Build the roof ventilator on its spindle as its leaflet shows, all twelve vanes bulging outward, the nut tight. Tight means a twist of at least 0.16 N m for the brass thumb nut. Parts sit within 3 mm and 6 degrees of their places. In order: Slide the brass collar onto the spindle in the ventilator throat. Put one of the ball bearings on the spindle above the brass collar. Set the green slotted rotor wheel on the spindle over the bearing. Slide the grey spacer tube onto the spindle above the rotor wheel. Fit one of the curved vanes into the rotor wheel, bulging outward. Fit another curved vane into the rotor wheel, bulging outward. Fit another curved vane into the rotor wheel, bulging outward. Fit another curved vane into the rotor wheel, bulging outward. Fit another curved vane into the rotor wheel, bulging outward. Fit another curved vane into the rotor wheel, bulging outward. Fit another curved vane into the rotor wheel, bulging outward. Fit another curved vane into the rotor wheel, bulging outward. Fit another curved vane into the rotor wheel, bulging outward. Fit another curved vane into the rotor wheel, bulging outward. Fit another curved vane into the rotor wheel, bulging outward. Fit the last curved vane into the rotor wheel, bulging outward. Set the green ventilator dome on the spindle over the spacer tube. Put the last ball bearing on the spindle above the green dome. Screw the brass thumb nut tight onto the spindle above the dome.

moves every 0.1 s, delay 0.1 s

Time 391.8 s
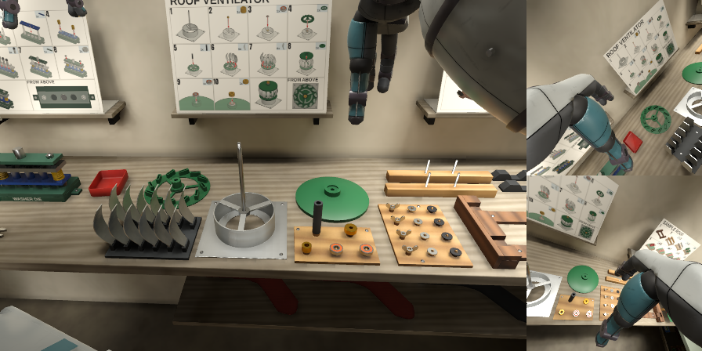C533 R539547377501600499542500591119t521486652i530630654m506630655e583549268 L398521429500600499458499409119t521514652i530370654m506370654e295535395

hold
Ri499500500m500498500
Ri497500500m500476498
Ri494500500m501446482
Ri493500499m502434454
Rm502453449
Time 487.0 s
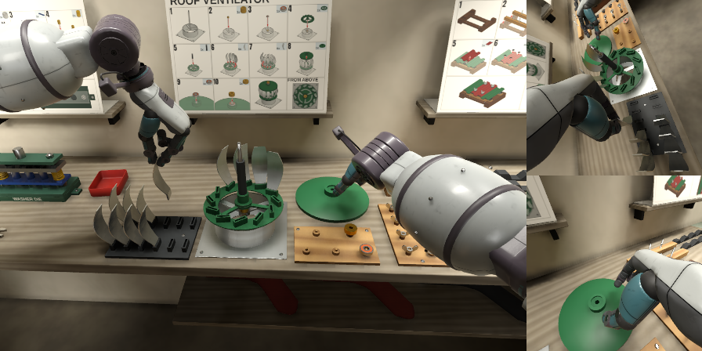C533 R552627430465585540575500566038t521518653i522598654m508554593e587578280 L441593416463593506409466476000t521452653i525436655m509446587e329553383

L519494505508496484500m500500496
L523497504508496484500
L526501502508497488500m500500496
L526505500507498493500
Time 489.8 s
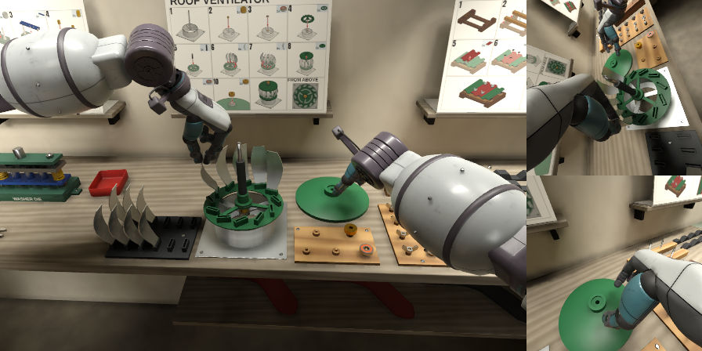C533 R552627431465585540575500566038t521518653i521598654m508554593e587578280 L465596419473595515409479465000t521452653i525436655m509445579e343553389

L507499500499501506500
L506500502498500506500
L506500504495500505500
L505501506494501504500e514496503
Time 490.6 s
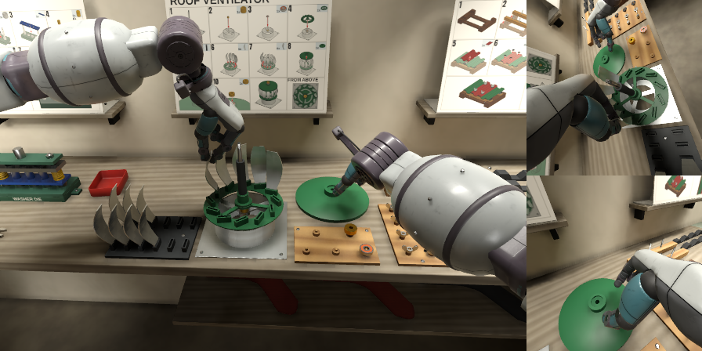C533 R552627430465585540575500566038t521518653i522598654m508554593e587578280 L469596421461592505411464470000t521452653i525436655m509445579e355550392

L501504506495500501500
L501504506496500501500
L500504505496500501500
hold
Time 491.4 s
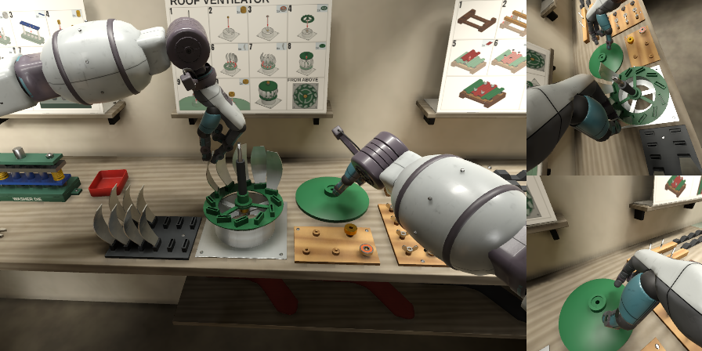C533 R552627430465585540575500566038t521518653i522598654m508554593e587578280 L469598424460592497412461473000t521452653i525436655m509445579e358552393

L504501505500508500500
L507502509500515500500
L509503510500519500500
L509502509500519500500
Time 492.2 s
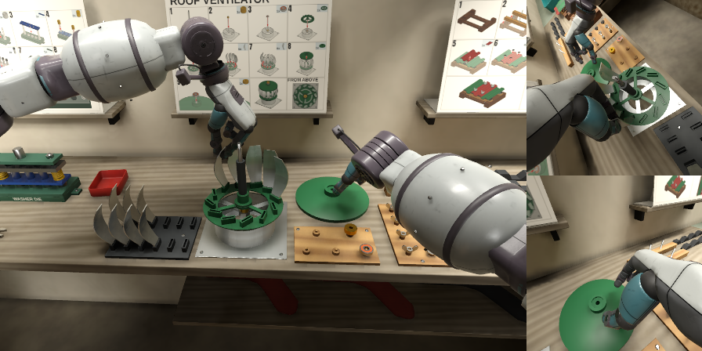C533 R552627430465585540575500566038t521518653i522598654m508554593e587578280 L475599430462592514409461511000t521452653i525436655m509445579e366554394

L507500504500511500500
L502501502500504500500
L500500500
hold
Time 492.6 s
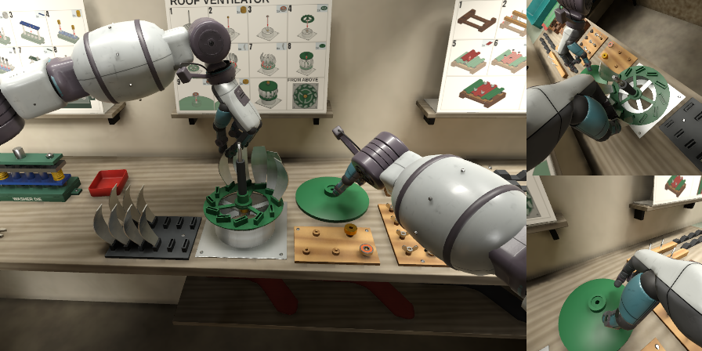C533 R552627430465585540575500566038t521518653i522598654m508554593e587578280 L477599431464592518411461523000t521452653i525436655m509445579e370556395

L501500500500501500500t502493498i501506498m500499500
L502500501500503500500t500498499i500502499
L503500501500505500500t500501500i500499500m500501500
Lm500501500
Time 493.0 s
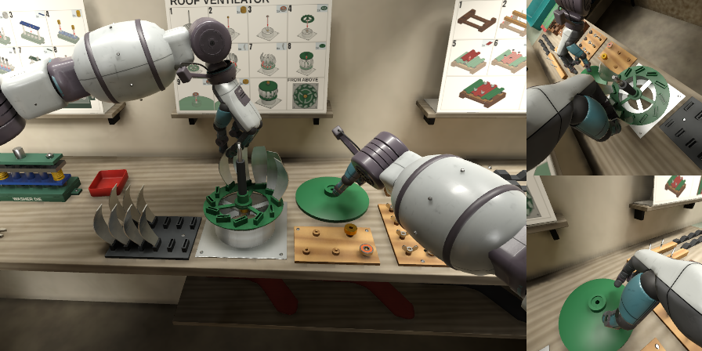C533 R552627430465585540575500566038t521518653i522598654m508554593e587578280 L478599431465592519412461525000t521453653i525435655m509444579e371556395

Lt500501500i500499500
Li500499500
Lt500503500i499497500
Lt501507500i499491500m500500504
L501498500t501508500i499490500m500500507
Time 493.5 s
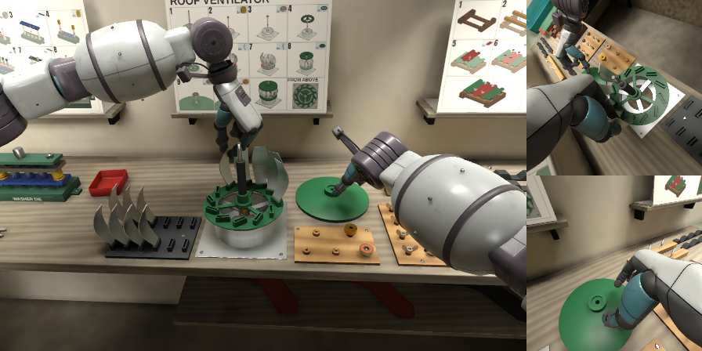C533 R552627430465585540575500566038t521518653i522598654m508554593e587578280 L478599431465592520412461527000t521455653i525433655m509445579e371556395

L503487499t500505500m500500509
L503475496t500501500
L490472493501495501500t500499500m499498504e490484496
L472479490501488501500m500500503e474484495
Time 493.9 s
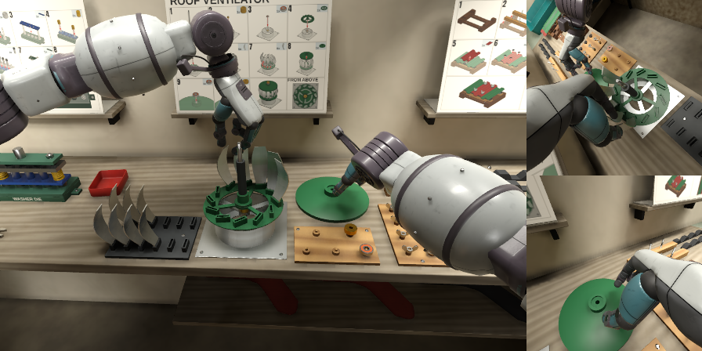C533 R552627431465585540575500566038t521518653i522598654m508554593e587578280 L479594431465592520412461527007t521462653i524424655m509446588e372554395

L455488489501483501500m500500504
L448499486501482501500m500501503
L450508480501483502500
L456515471500485502500e451503487
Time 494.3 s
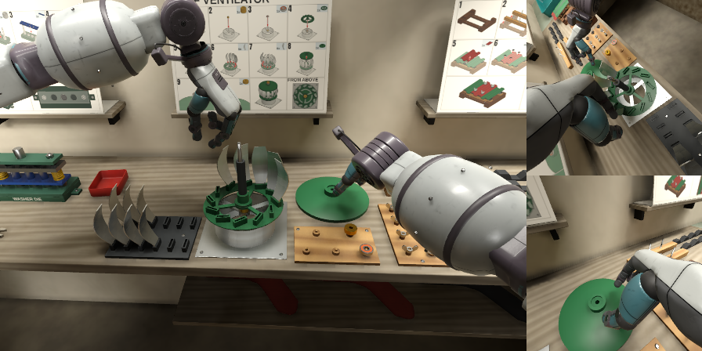C533 R552627430465585540575500566038t521518653i521598654m508554593e587578280 L463588426460591514409459508006t521461653i524423655m509446592e357550392

L465521463500487502500e457504487
L470525459500489501500e463509488
L473528457500491501500e466511488
L474529459500492501500e469511488
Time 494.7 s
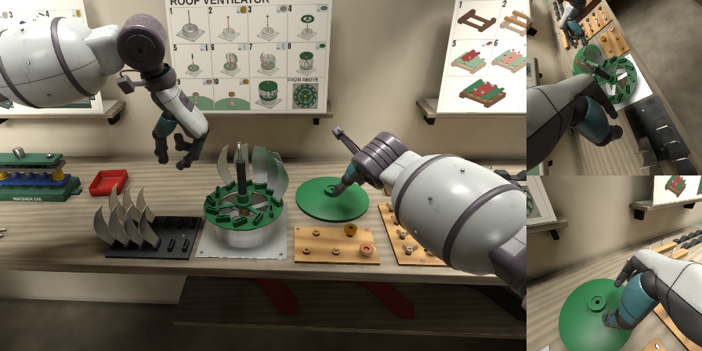C533 R552627430465585540575500566038t521518653i522598654m508554593e587578280 L447596412456590508410457490006t521461653i524423655m509446593e338553387

L477530466499493501500e473511489
L480531475499495500500e477512491
L484528487499497500500
L489524496
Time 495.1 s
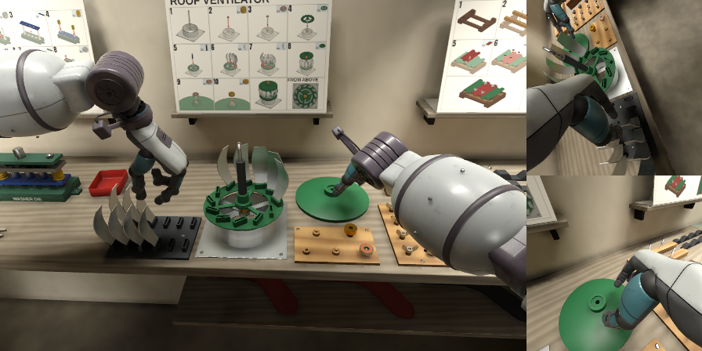C533 R552627430465585540575500566038t521518653i521598654m508554593e587578280 L437608397455589504412456481006t521461653i524423655m509446593e326557382

L495515500
hold
L500500500
hold
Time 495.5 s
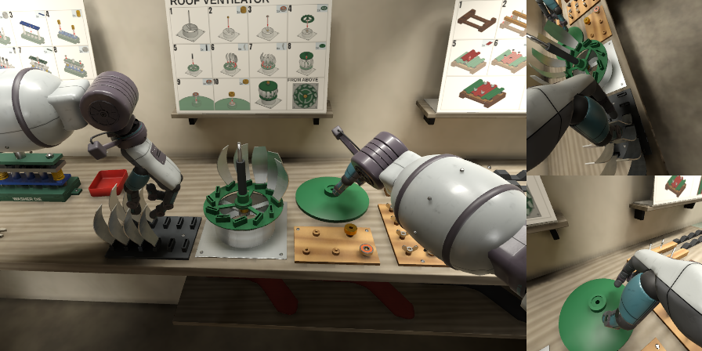C533 R552627431465585540575500566038t521518653i522598654m508554593e587578280 L434615396455589503412456480006t521461653i524423655m509446593e323560381

hold
hold
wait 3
L499500500t500498500i500503500
Lt500496500i500504500
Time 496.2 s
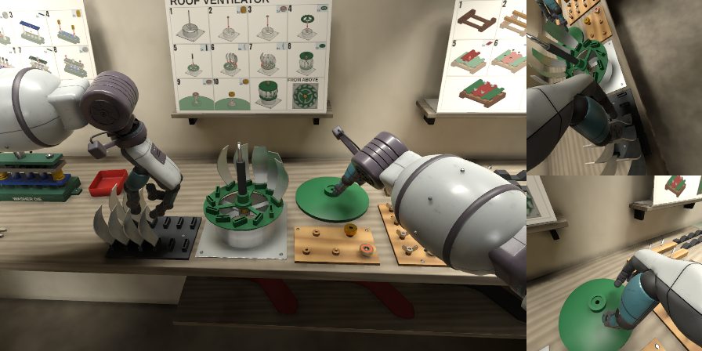C533 R552627430465585540575500566038t521518653i522598654m508554593e587578280 L434615396455589503412456480006t521461653i524423655m509446593e323560381

Li500504500
Lt500496500i501505500
Lt500497500i501505500
Lt500497500i501505500
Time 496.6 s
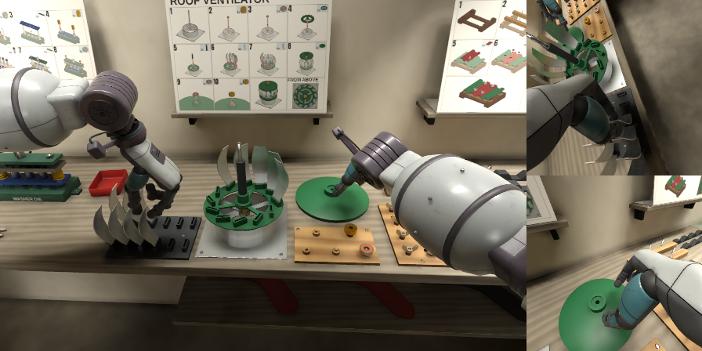C533 R552627430465585540575500566038t521518653i522598654m508554593e587578280 L434615396455589503412456480000t522457653i524428655m509446593e323560381

Lt500497500i501505500
Lt500497500i500504500
Lt500496500
Lt500499500
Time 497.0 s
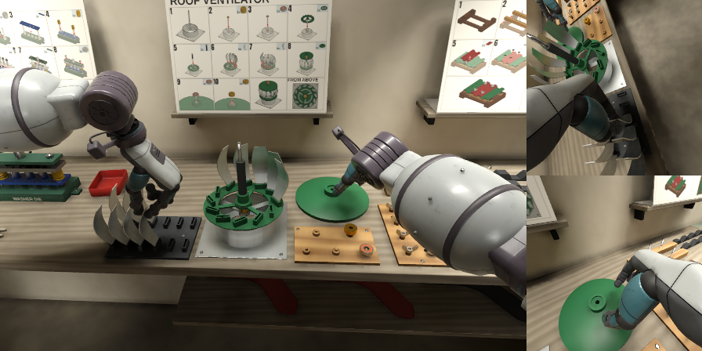C533 R552627430465585540575500566038t521518653i521598654m508554593e587578280 L434615396455589503412456480000t522454653i525433655m509446593e323560381

Lt500496499i501506498m500500499
Lt501492497i502510496m500501496
L501493500t501491496i502510496
L501480500t501490497i502510497m500500496
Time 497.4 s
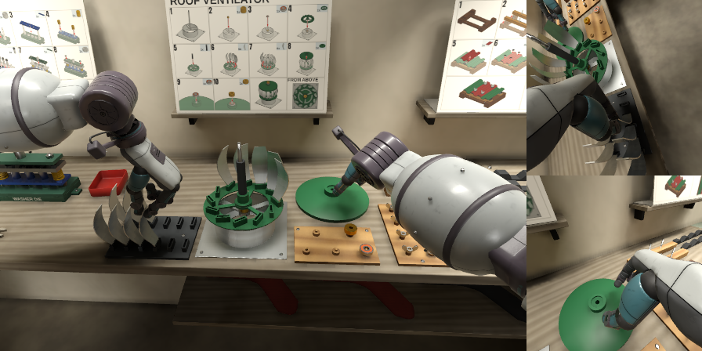C533 R552627430465585540575500566038t521518653i522598654m508554593e587578280 L434615396455589503412456480000t522453653i525435655m509446591e323560381

Re500500500 L503465501m500500496e505484501
L507453502501500499500m500500496e509480502
L512453509502499496500m500500496e508483502
L517464521505497490500e503491500
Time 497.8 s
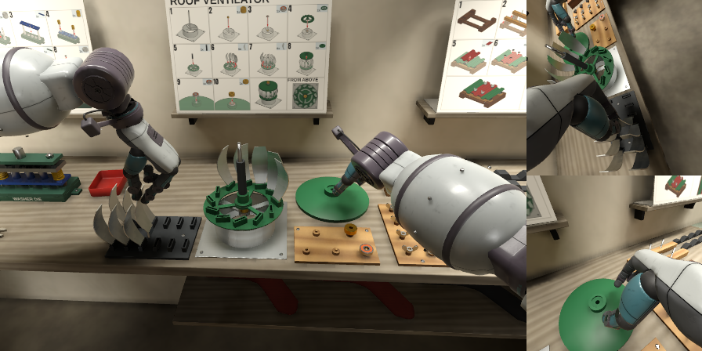C533 R552627431465585540575500566038t521518653i521598654m508554593e587578280 L435602397455589503412457480000t522453653i526436655m509446586e324555381

L519478532507496486500m500500496e499500499
L520487536508496484500e495504498
L521493536508496484500e496507499
L524496533509496484500m500499498e498508500
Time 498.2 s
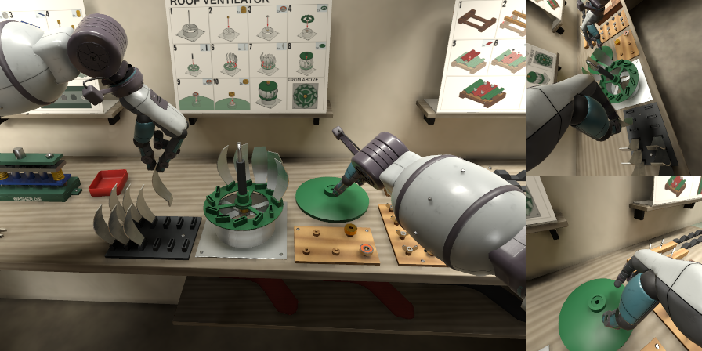C533 R552627430465585540575500566038t521518653i521598654m508554593e587578280 L444591408471595509407474473000t522453653i526436655m509446581e325554381

L526502524508497488500
L526507512507498493500
L521506504505499497500
L511504500
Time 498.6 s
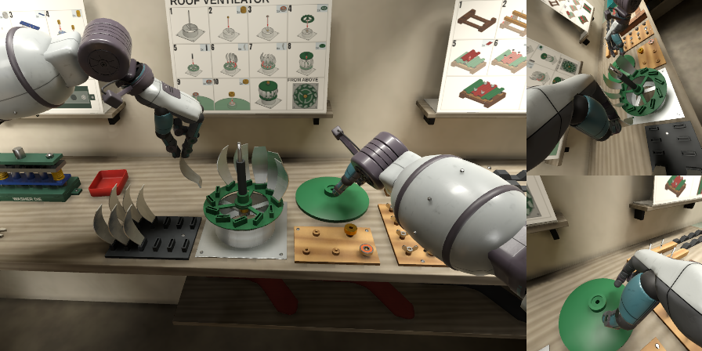C533 R552627431465585540575500566038t521518653i522598654m508554593e587578280 L455591418486597517406492467000t522453653i526436655m509445579e327556382

hold
L499501500501500499500
hold
hold
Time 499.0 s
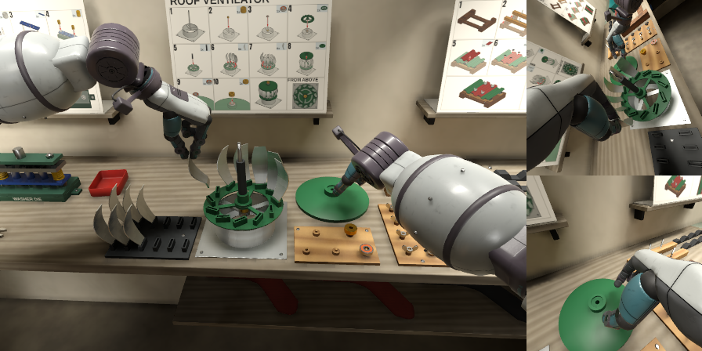C533 R552627430465585540575500566038t521518653i522598654m508554593e587578280 L457592418487597520406494466000t522453653i526436655m509445579e329557383

L501501500
L503502500499500499500
L504503501499499499500
L505503502
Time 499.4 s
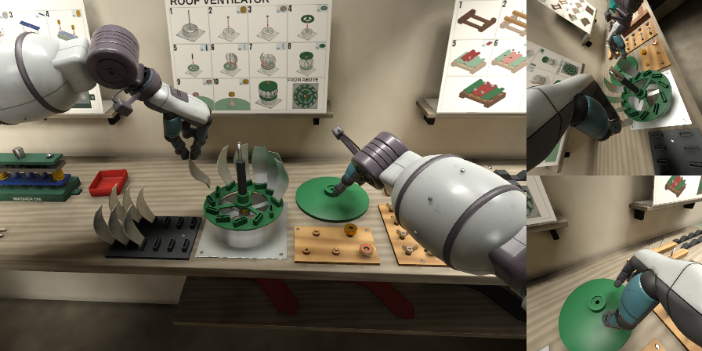C533 R552627430465585540575500566038t521518653i522598654m508554593e587578280 L458593418487597520406495466000t522453653i526436655m509445579e329557383

L505503502499499500500
L505503502498499499500
L505503501
L505503501499499499500
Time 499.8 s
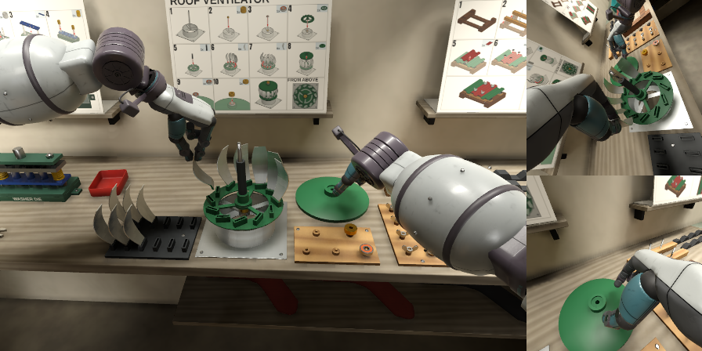C533 R552627430465585540575500566038t521518653i522598654m508554593e587578280 L460594419488598518407495465000t522453653i526436655m509445579e330558384

L504504501
L502505500
L503504500500500502500
L505502499500500505500
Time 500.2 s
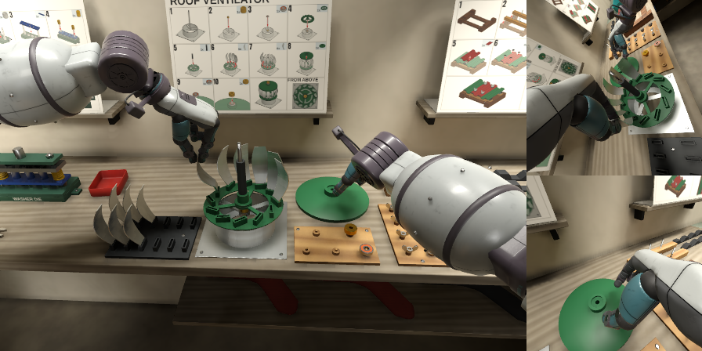C533 R552627430465585540575500566038t521518653i522598654m508554593e587578280 L462596419488598517407495464000t522453653i526436655m509445579e332558385

L507500499500500506500
L508499499499501506500
L507498500499500507500e518490506
Re500498500 L507498500499500507500t502490497m500499499e519488505
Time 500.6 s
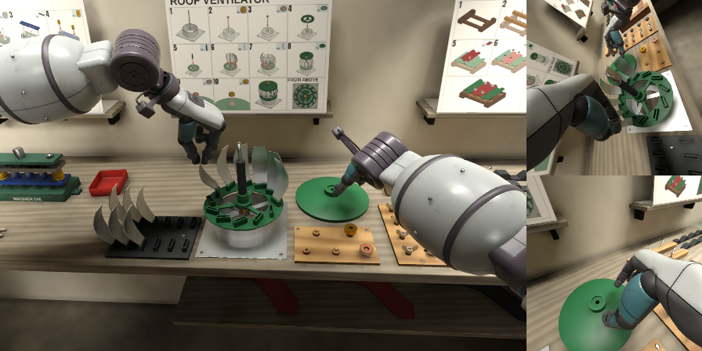C533 R552627430465585540575500566038t521518653i521598654m508554593e587578280 L464596419481597516407488464000t522453653i526436655m509445579e337556387

L507498500499500506500
L507501500499501506500
L508498502499501506500
L506500503497500506500
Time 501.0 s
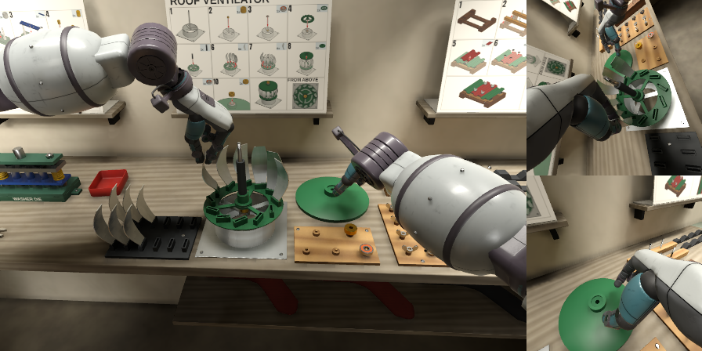C533 R552627430465585540575500566038t521518653i522598654m508554593e587578280 L466595419473595515409479465000t522452653i526436655m509444578e344553389

L505501504495500505500
L505502505494500504500
L503502506494501503500
L502502507494500502500
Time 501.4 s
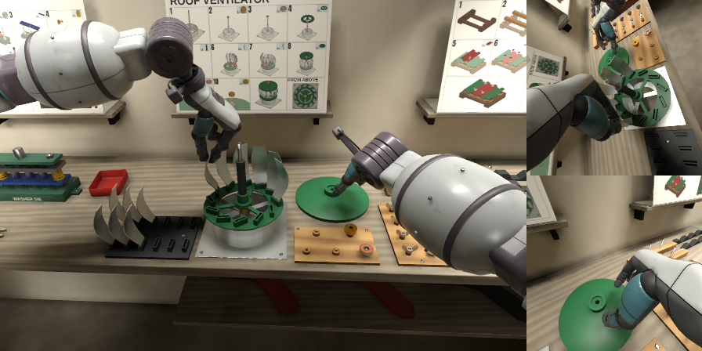C533 R552627430465585540575500566038t521518653i521598654m508554593e587578280 L468596420466594509410470467000t522452653i526436655m509444578e352551391

L501502507494500501500
L501502506495500501500
L501503506496500501500
L501504505496500501500
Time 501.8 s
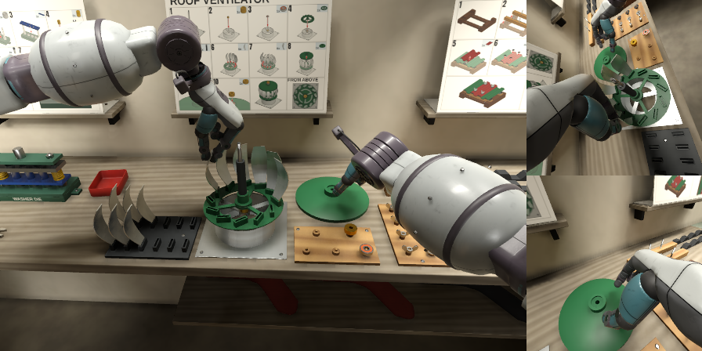C533 R552627431465585540575500566038t521518653i522598654m508554593e587578280 L469597422464593501411466470000t522452653i526436655m509444578e355552392

L501504505496500500500
L501502503498500500500
L500501501
hold
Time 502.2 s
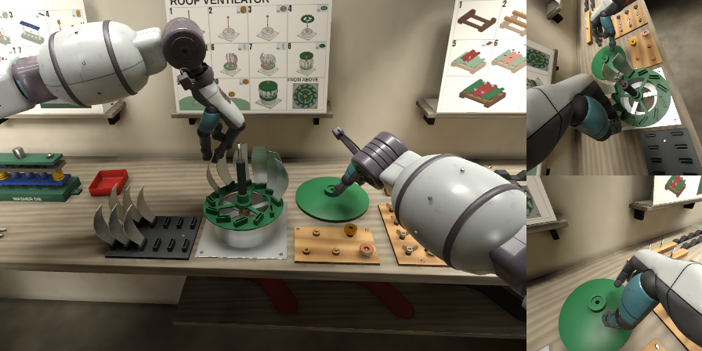C533 R552627431465585540575500566038t521518653i522598654m508554593e587578280 L469598424463593497411464472000t522452653i526436655m509444578e357554393

hold
L503500504500508500500e504499501
L507501508500515500500e509499502
L509502509500518500500
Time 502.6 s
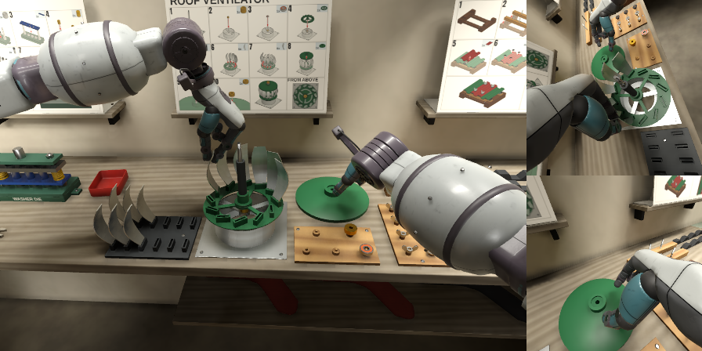C533 R552627430465585540575500566038t521518653i522598654m508554593e587578280 L469598425463593498410464475000t522452653i526436655m509444578e357554393

L510503508500518500500
L510501508500519500500
L510501508500519500500
L511501507500519500500
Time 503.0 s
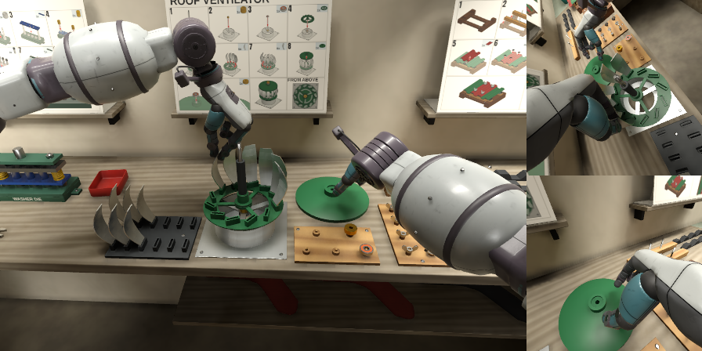C533 R552627430465585540575500566038t521518653i522598654m508554593e587578280 L473598429464593508407464500000t522453653i526436655m509444578e363555394

L511501505500517500500
L507501503500511501500
hold
hold
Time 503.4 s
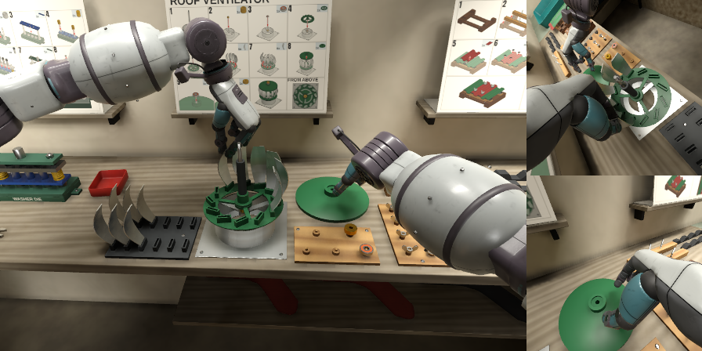C533 R552627430465585540575500566038t521518653i521598654m508554593e587578280 L477599431466593516409463521000t522453653i526436655m509444578e369557395

hold
hold
L502501501500503500500t501495498i500504498
L504501501500505500500t501500500i500501500
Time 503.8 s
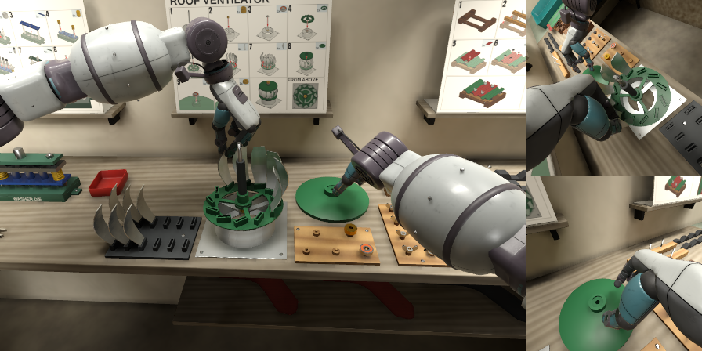C533 R552627430465585540575500566038t521518653i522598654m508554593e587578280 L477598431466593516409463521000t522453653i526436655m509444578e369557395

L503501501500504500500t500501500i500499500
hold
L500500501t500501500i500499500
Li500499500
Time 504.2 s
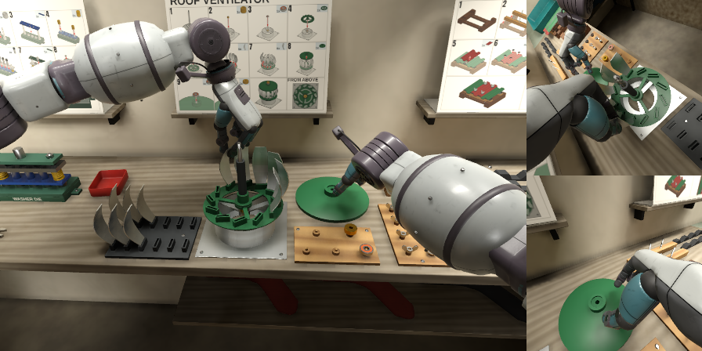C533 R552627430465585540575500566038t521518653i522598654m508554593e587578280 L478599431467593518411463526000t522454653i526435655m509444578e370557395

Lt500505500i499495500m500500501
L501498499t500508500i499489500m500501506e499495499
L503488498i498490500m500502509
L502476497t500503500m500501509
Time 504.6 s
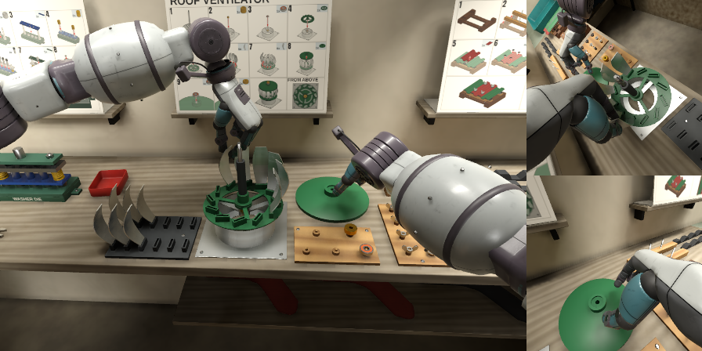C533 R552627430465585540575500566038t521518653i521598654m508554593e587578280 L478599432467593518411463526001t522459653i525430655m509445580e371557395

L490473494501496500500m500499505
L475476492501491501500t500499500m500499504
L459487490501486502500e462489493
L450496489501484503500m500500503
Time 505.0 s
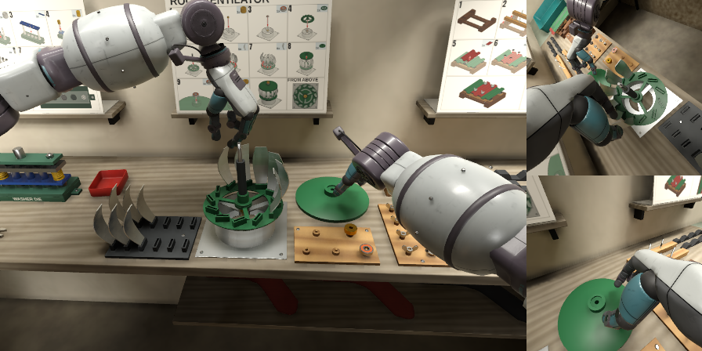C533 R552627430465585540575500566038t521518653i521598654m508554593e587577280 L475589429465592517410462520007t522462653i524423655m509445589e367552394

L447506488501484503500
L449513487501485502500m500500502
L453521487501487502500e453506486
L456526486500488502500
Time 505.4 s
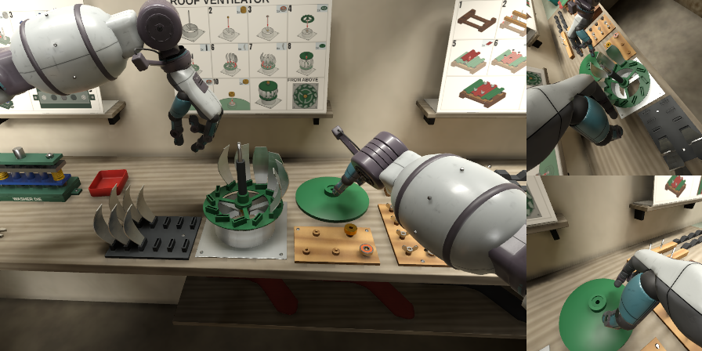C533 R552627430465585540575500566038t521518653i522598654m508554593e587577280 L453590424459591511409459499007t522461653i524423655m509445592e347552390

L458530485500489502500
L460532485500490502500
L466533488500493502500
L473533492500496501500
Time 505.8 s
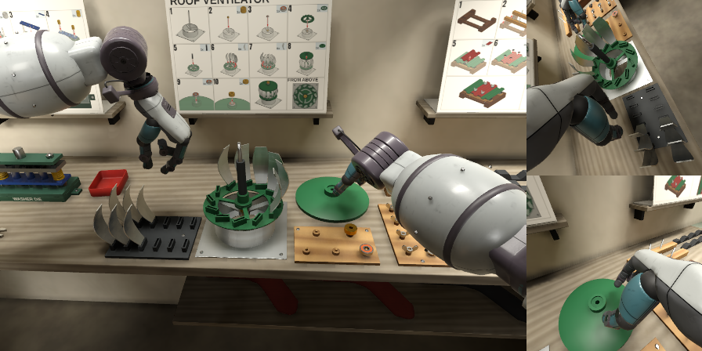C533 R552627430465585540575500566038t521518653i522598654m508554593e587577280 L436602418456590505411457484007t522461653i524423655m509445593e329557383

L482529497
L489523500500499500500e489505494
L495512500e495501497
L499504500
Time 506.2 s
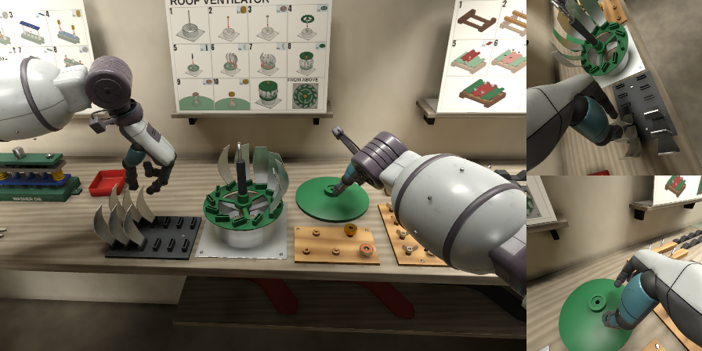C533 R552627431465585540575500566038t521518653i522598654m508554593e587577280 L427614416455589503412456480007t522461653i524423655m509445593e320562379

hold
hold
Lt499498500i500503500
Lt500495500i501506500
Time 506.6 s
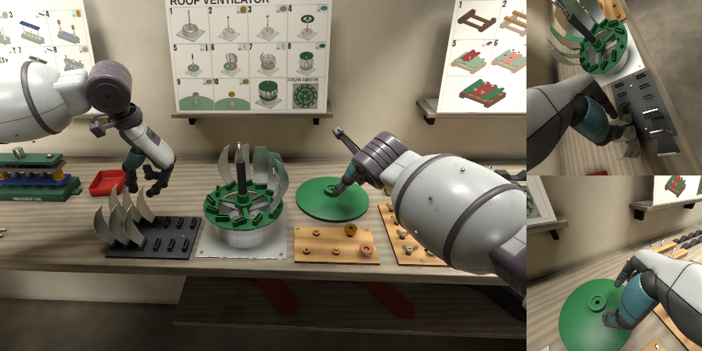C533 R552627430465585540575500566038t521518653i522598654m508554593e587578280 L427615416455589503412456480007t522461653i524423655m509445593e320562379

Lt500495500
Lt500495500i501506500
Lt500496500i501506500
Lt500496500i501506500
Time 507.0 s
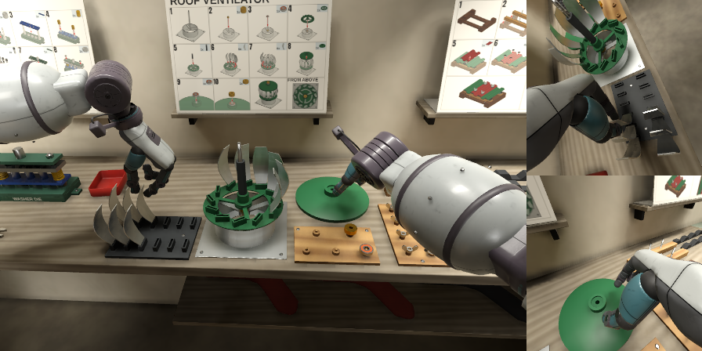C533 R552627430465585540575500566038t521518653i522598654m508554593e587578280 L427615416455589503412456480000t522456653i524429655m509445593e320562379

L500498500t499496500
L500487500t500495500
L502473500t500498499i500505499
L506458500t501494498i501509497m500501497
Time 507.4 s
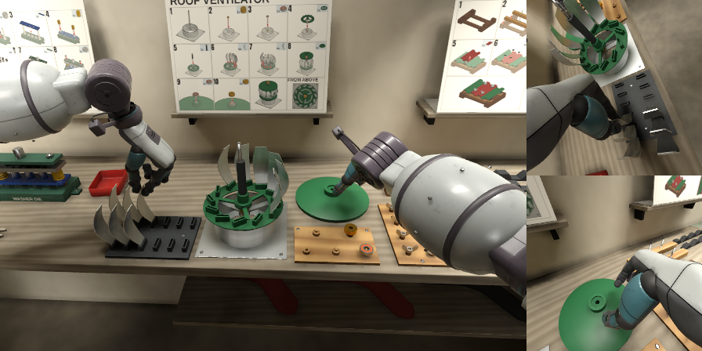C533 R552627431465585540575500566038t521518653i522598654m508554593e587578280 L427613416455589503412457480000t521453654i525433656m509445593e320561379

L511452500501499498500t501491496i502512495m500501496e510480503
L520458501503498493500t501490496i502511496
L528470503506497488500t501489497m500500496
L532483504507496485500t501490497m500500496
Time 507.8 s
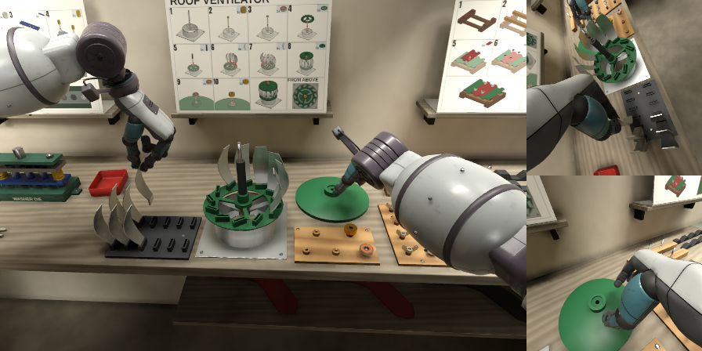C533 R552627430465585540575500566038t521518653i522598654m508554593e587578280 L431596416459591505411461478000t521452653i525435655m509446589e323555380

L533491504508496483500m500500496
L535496503508496484500m500500496
L536499502508497486500e504504503
L533503500507497490500m500500496e508503505
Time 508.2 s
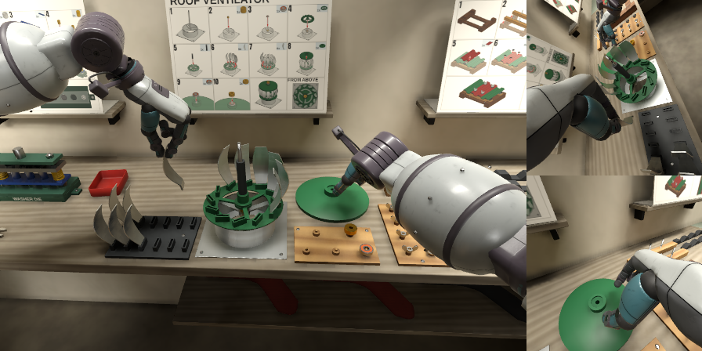C533 R552627431465585540575500566038t521518653i522598654m508554593e587578280 L446591418479597512406483470000t521452653i525435655m509446584e324556381

L527507499506498495500e511501506
L516507498m500499497
hold
L500501500
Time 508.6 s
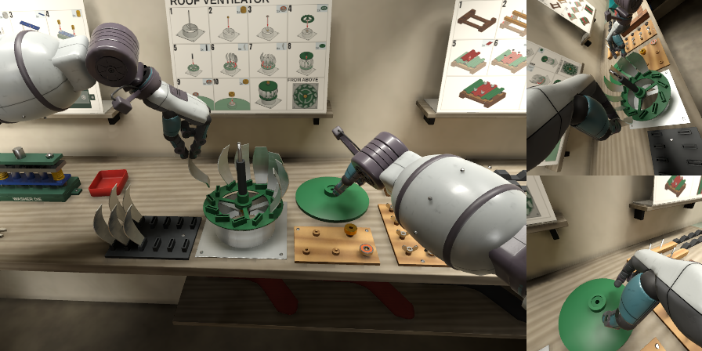C533 R552627430465585540575500566038t521518653i522598654m508554593e587578280 L458592418486597519406494466000t521452653i525435655m509446580e329556383

hold
hold
L502501501
L504503501
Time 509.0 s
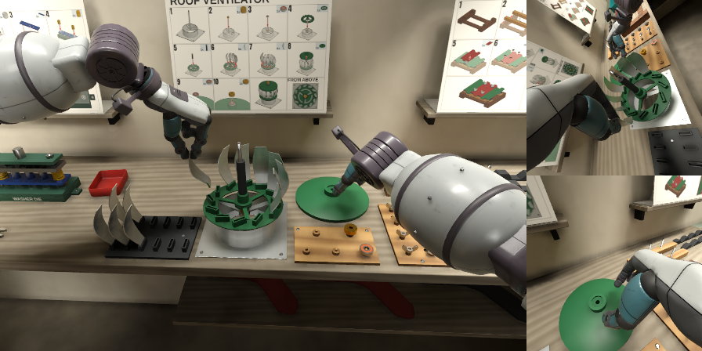C533 R552627430465585540575500566038t521518653i522598654m508554593e587578280 L458592418487597520406494466000t521452653i525435655m509445579e329557383

L506503502
L506503502
L505503502500501501500
L505503502
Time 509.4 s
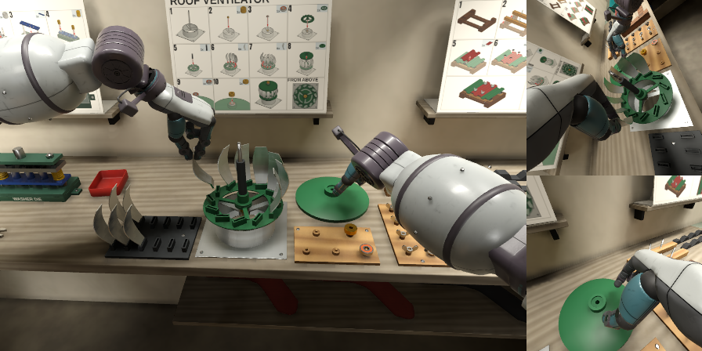C533 R552627430465585540575500566038t521518653i522598654m508554593e587578280 L460593419487597520406494466000t521452653i525435655m509445579e331557384

L505502502
L504503501
L502505500
L502505499499500502500
